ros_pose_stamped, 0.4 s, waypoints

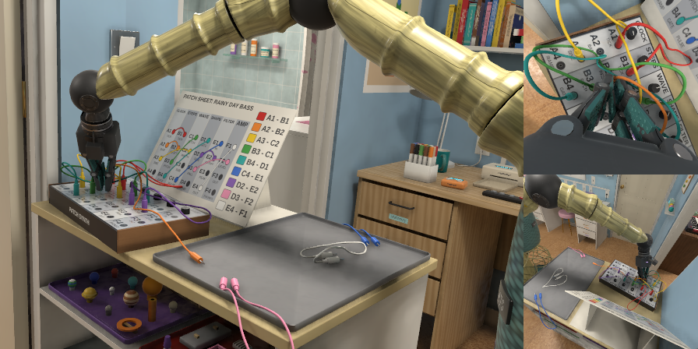R 971 -450 903, 14 -44 -89, -95 -31 1, 6. Base. Camera 329 594 1217, 25 -94 -23, -96 -27 8
pose: {position: {x: 0.9709, y: -0.4501, z: 0.9029}, orientation: {x: 0.788, y: -0.570, z: 0.188, w: 0.141}}
gripper: {position: 0.0057}
base: {forward: 0.0000, left: 0.0000, turn_left: 0.000}

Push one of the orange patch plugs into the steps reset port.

pose: {position: {x: 0.9720, y: -0.4511, z: 0.9005}, orientation: {x: 0.790, y: -0.571, z: 0.178, w: 0.137}}
gripper: {position: 0.0000}
base: {forward: 0.0001, left: 0.0000, turn_left: 0.000}
